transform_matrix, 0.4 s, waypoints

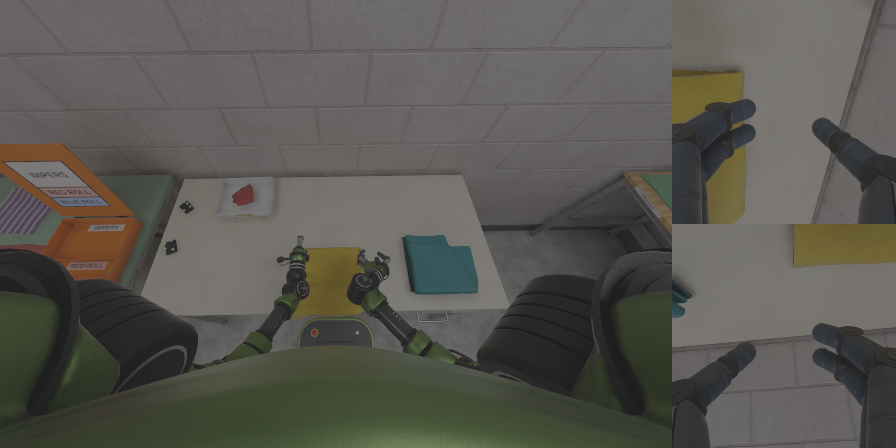R 412 -144 963, 75 1 -66, -1 100 0, 46, tips 0 -32 145, 12 31 147, -12 31 147. L 469 146 917, 73 2 -69, 69 1 73, 46, tips 0 32 146, 12 -31 147, -12 -31 147. Base. Head 0 62. Camera 95 0 1824, 47 0 -88, 0 -100 0
right matrix: -0.661 -0.008 0.750 0.412 -0.002 1.000 0.009 -0.144 -0.750 0.004 -0.661 0.963; gripper: 0.046; thumb: 0.000 -0.032 0.145; index: 0.012 0.031 0.147; middle: -0.012 0.031 0.147
left matrix: -0.021 0.688 0.725 0.469 1.000 0.014 0.016 0.146 0.001 0.725 -0.688 0.917; gripper: 0.046; thumb: 0.000 0.032 0.146; index: 0.012 -0.031 0.147; middle: -0.012 -0.031 0.147
base: 0.000 0.000 0.000
head: -0.001 1.083

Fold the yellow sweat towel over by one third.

right matrix: -0.591 -0.315 0.743 0.424 -0.478 0.879 -0.008 -0.146 -0.650 -0.359 -0.670 0.974; index: 0.012 0.031 0.146
left matrix: -0.049 0.664 0.746 0.459 0.999 0.034 0.036 0.148 -0.001 0.747 -0.665 0.937; gripper: 0.047; thumb: 0.000 0.032 0.145
head: -0.002 1.083
